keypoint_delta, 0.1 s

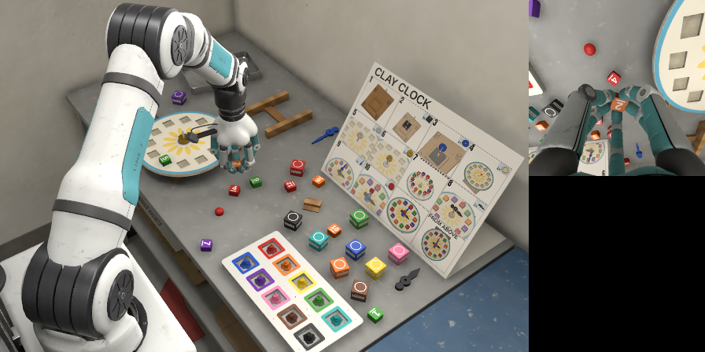R -96 974 1072, 0 100 0, 49 0 87, 21, tips 0 -17 146, 18 -6 146, 12 17 146, -10 14 146, -16 -6 146. Base. Camera 1838, -2 69 73, 100 3 0

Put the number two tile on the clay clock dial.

R471501546513499511486499490t500508495i486505492m491488492r510489492l512506493 B500500500
